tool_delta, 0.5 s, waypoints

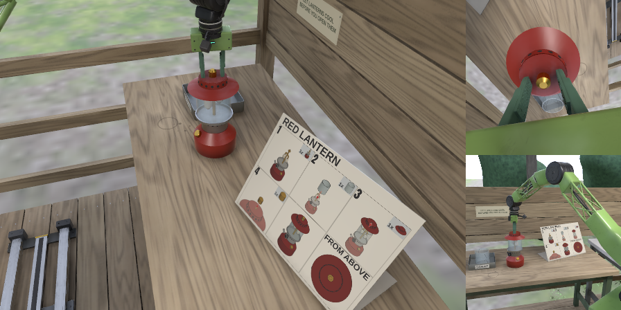R -60 529 953, 0 100 0, -99 0 -13, 46. Camera 800, 0 66 75, 100 0 0

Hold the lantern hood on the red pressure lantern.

R503503467502499500509
